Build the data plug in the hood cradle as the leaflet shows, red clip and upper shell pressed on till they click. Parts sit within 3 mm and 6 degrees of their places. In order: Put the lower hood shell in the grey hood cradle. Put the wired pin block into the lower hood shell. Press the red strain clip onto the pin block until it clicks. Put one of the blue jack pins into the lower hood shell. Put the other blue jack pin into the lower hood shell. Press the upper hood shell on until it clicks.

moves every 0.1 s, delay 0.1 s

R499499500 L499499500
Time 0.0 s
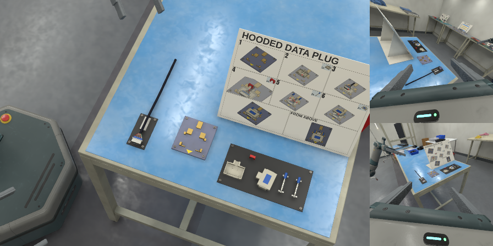C562 R415768333568541561556526421128e310800298 L474775484536538415425457449128e390805564

B500498502
B501493508
B502486516
B504478525
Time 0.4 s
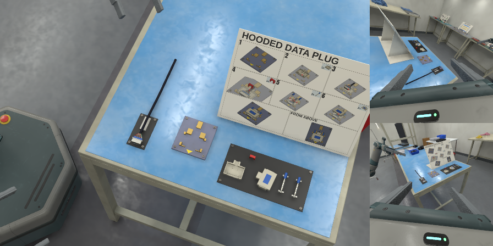C562 R417767333567542562557525422128e311800296 L473775485538537415426457448128e389805563

B505471533
B506465541
B507459548
B509452555
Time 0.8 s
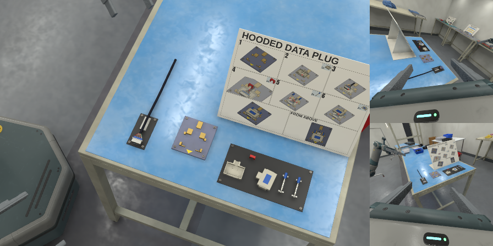C562 R425768331560541569565526428128e323800285 L466775488546538420432457441128e375805558

B511447561
B512443567
B513439572
B514435576
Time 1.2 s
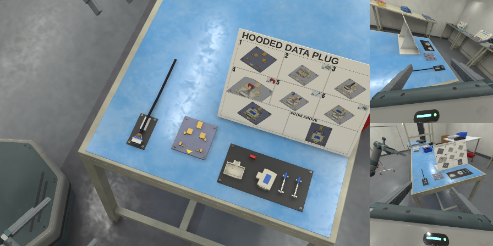C562 R442768330546541578577526441128e348800267 L453775491560538430444457429128e352805545

B515432580
B515430582
B515428584
B516428585
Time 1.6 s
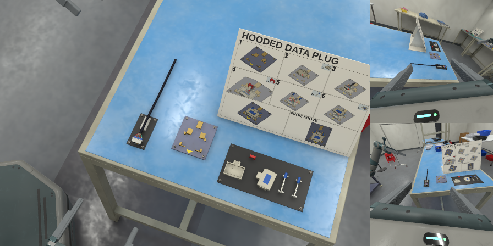C562 R462768333526541587588526461128e385800250 L435775493575538446462457418128e324805521

B516428585
B516428584
B515429582
B515432580
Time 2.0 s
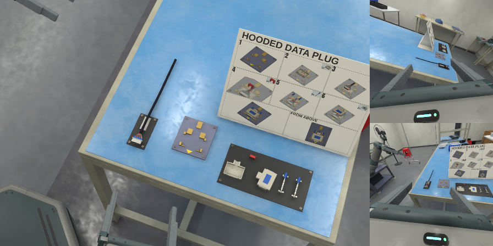C562 R482768341504541591595526484128e428800242 L416775489586538466484457411128e302805490

B514435576
B513438572
B512443567
B511448562
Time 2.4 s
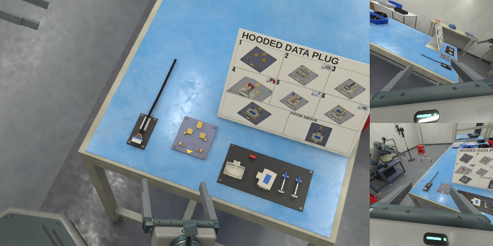C562 R498768353484541590596526506128e468800244 L401775483592538486504457410128e289805457

B509452556
B507458549
B506464542
B505471534
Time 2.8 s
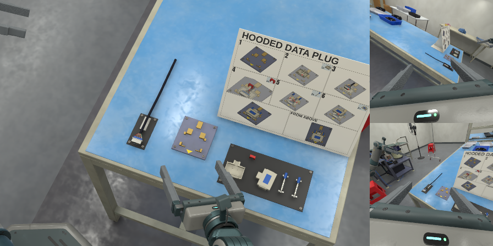C562 R507768363470541586594526521128e497800252 L391775476593538501518457411128e285805431

B504478526
B502485517
B501492509
hold
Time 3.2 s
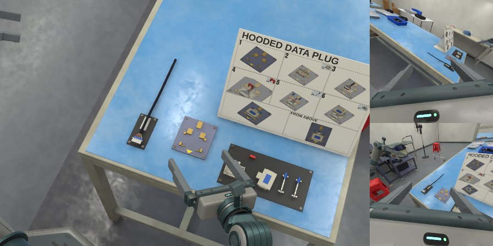C562 R511768368464541584593526527128e510800257 L387775472592538507524457413128e284805419

hold
hold
hold
hold
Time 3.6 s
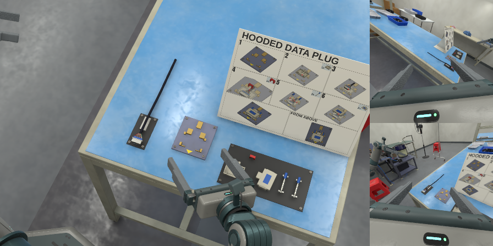C562 R511768368464542583593526527128e510800257 L387775473592538507524457413128e284805418

R500500499 L500500499
R499505499e500506501 L499505499e500505501
R499513499e500514501 L499513499e500514501
R499523499e500523500 L499523499e501523500
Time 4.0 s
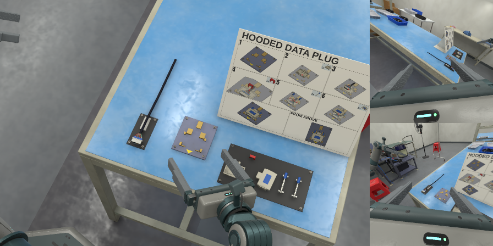C562 R511769368464541584593526527128e510800257 L387776472592538507524457413128e284806418

R500530499e498529500 L500530499e501529498
R500532499e497531499 L500532499e501531497
R500530499e498530500 L500530499e501529498
R499527499e500527501 L499527499e501527500
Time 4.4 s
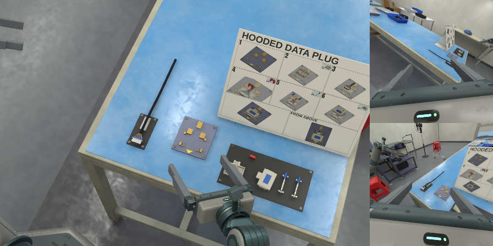C562 R511778368464541584593526527128e510809257 L387786472592538507524457413128e284814417

R499521499e504523502 L499521499e500524504
Re504516502 Le500516505
hold
hold
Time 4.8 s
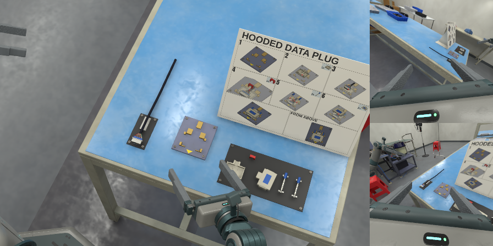C562 R511785368464541584593526527128e510817257 L387792472592538507524457413128e284822418

hold
hold
hold
R508507505498503498474
R516515511496507496460
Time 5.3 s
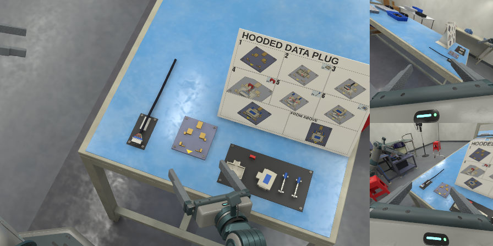C562 R511785368464541584593526527128e510817257 L387792472592538507524457413128e284823418

R528525519492512493460
R536532524490516491481
R542537528488519490500
R546541530487520490500e509497522
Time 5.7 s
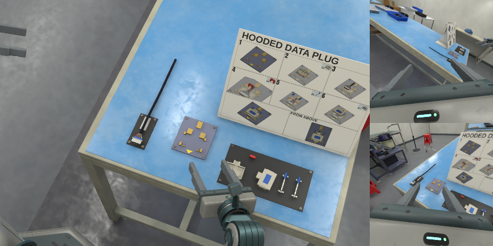C562 R520793374478551583597521513075e512816259 L387792472592538507524457413128e284823418

R546543530486520490500e508499528
R545546529485520491500
R540548526484520492500
R535550522483520493500
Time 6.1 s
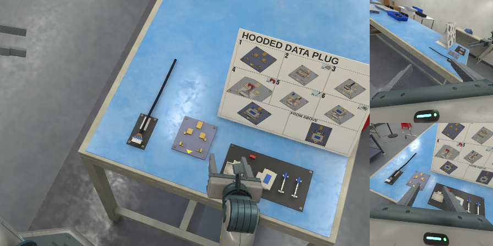C562 R534808384501565576599511490075e515815266 L387792472592538507524457413128e284823418

R526549517484519494500
R518547511485517495500
R510539506490512497500
R505529502494508498500
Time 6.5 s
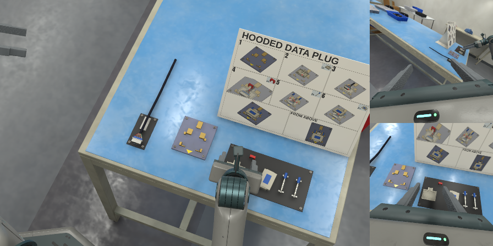C562 R543824389518577562595502469075e516816276 L387792472592538507524457413128e284823418

R502517500497504499500
R500508499
hold
hold
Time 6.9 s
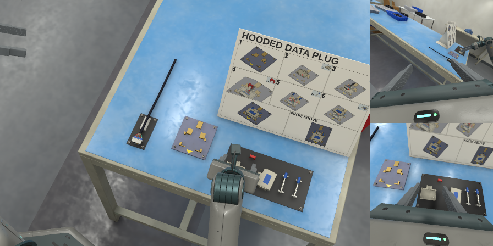C562 R544829390522579558593500464075e514818279 L387792472592538507524457413128e284823418

hold
hold
hold
hold
R499498499
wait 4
R496500497
R493502495
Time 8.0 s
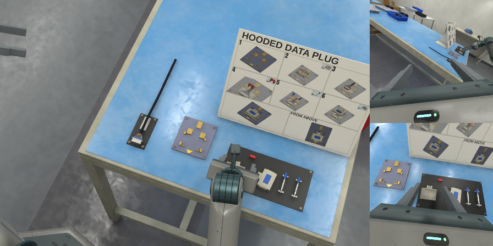C562 R544829390522579558593500464075e514818279 L387792472592538507524457413128e284823418

R492506494
R495510496e493508496
R497512498
R498511499
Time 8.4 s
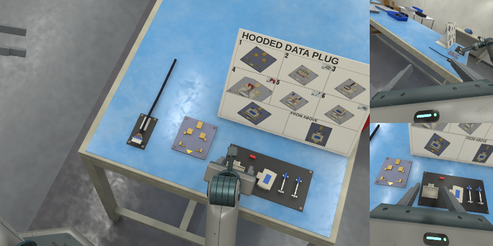C562 R542831389522579558593500464075e513819277 L387792472592538507524457413128e284823418

R499507499
R500503499
hold
hold
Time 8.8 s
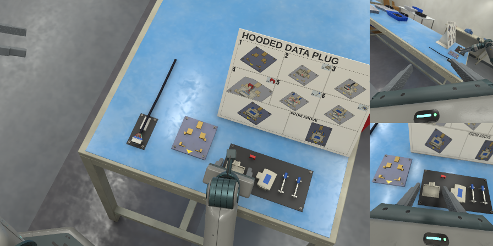C562 R541834389522579558593500464075e512821276 L387792472592538507524457413128e284823418

R500500499500500500468
hold
hold
hold
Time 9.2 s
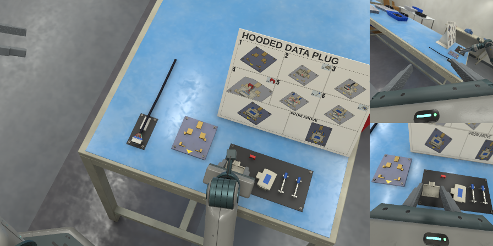C562 R541834389522579558593500464055e511821276 L387792472592538507524457413128e284823418

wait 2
R499490499
R497481501
R489473508
R477472517
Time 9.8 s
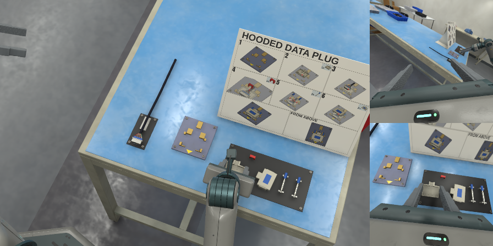C562 R541832388522579558593500464054e512820277 L387792472592538507524457413128e284823418

R463477526
R454483533
R449490537e488510551
R448496538e483512550
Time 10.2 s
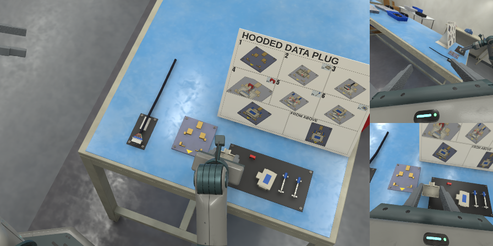C562 R532825396522579557593500464054e513820287 L387792472592538507524457413128e284823418

R452502535e481513544
R458507530e487506533
R468513522e495501517 L500499499
R478516515e498501506
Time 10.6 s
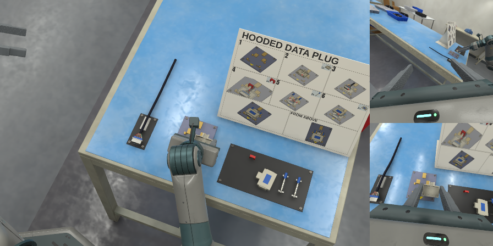C562 R516825408522579557593500464054e508823302 L387792473592538507524457413128e284823418

R488517508
R494515503
R498510500
hold
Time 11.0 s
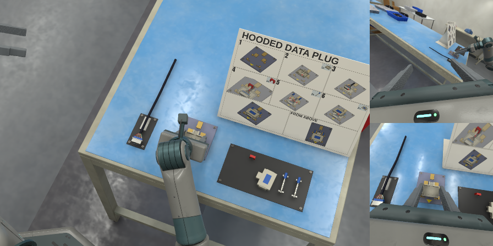C562 R511830412522579557593500464054e507824303 L387793473592538507524457413128e284823418

hold
hold
hold
R501500499
R501501499
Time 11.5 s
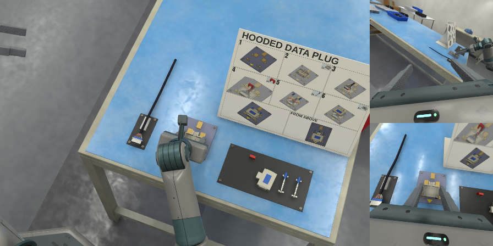C562 R511832412522579558593500464054e507824303 L387792473592538507524457413128e284823418

R501503499
R500504499
R500505499
R500504499
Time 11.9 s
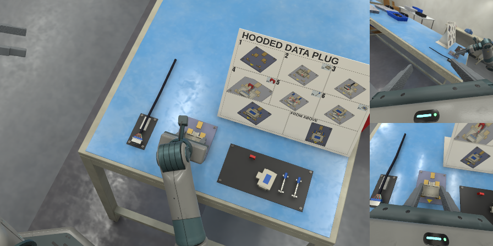C562 R511833412522579558593500464054e507824302 L387792473592538507524457413128e284823418

hold
hold
hold
R500500499500500500510
hold
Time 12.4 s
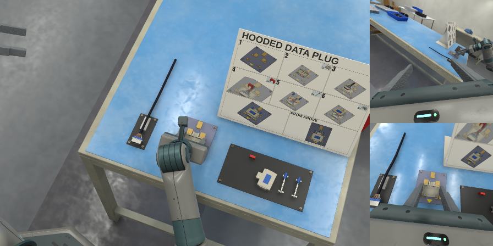C562 R511834412522579558593500464054e507825302 L387792473592538507524457413128e284823418

hold
hold
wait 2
R500489499
R497479500
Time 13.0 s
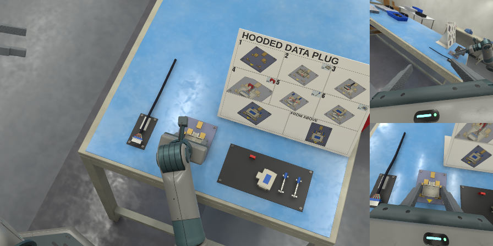C562 R511834412522579558593500464064e506825302 L387792473592538507524457413128e284823418

R482472503
R464472506501500500500e507485525
R446479509e511479529
R436486510501500500477e514473532
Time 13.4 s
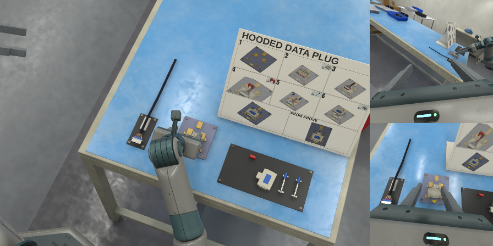C562 R504826414522578558593500464064e508823307 L387792473592538507524457413128e284823418

R431494511e511471537
R431499510e507471540
R437504509500500500500e504473539
R447508507e503476533
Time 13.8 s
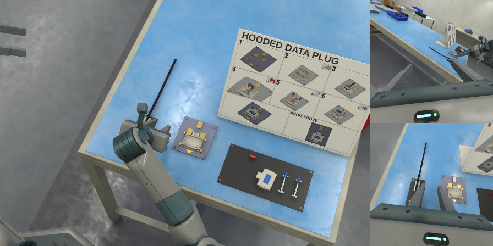C562 R483824418523578559593500464041e511814318 L387792473592538507524457413128e284823418

R465513504e503483520
R481515501e504490507
R493512499e504495500
hold
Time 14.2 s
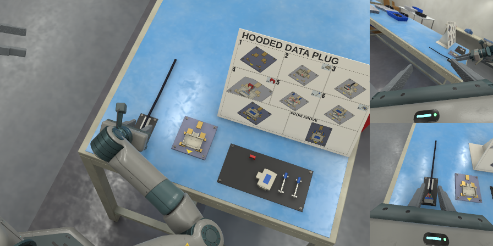C562 R472828420523578558593499464041e512808326 L387793473592538507524457413128e284823418

hold
hold
hold
R500504500
R500509500
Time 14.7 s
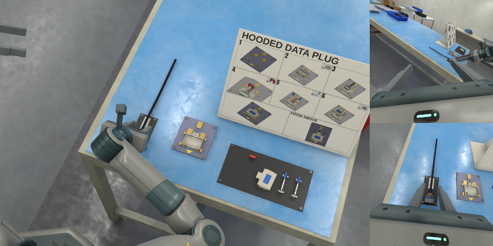C562 R471829420523578558593500464041e513807326 L387792473592538507524457413128e284823418

R500512499
R500510499
R500507499
hold
